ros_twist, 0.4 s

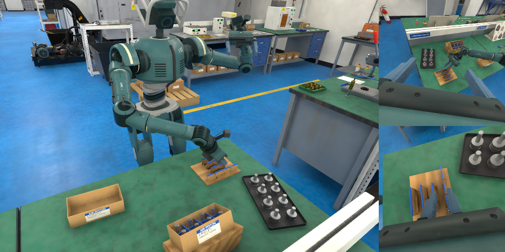R 565 -38 87, 8 60 -80, 99 -13 0, 22. L 398 201 487, 68 -55 -48, -64 -76 -4, 110. Base. Camera 1081 -675 726, -66 56 -51, 63 78 4

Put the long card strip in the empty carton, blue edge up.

right_twist: {linear: {x: 0.009, y: 0.010, z: -0.020}, angular: {x: -0.02, y: 0.00, z: 0.03}}
right_gripper: {position: 0.022}
left_twist: {linear: {x: 0.000, y: 0.000, z: 0.000}, angular: {x: 0.00, y: 0.00, z: 0.00}}
left_gripper: {position: 0.110}
cmd_vel: {linear: {x: 0.000, y: 0.000}, angular: {z: 0.000}}
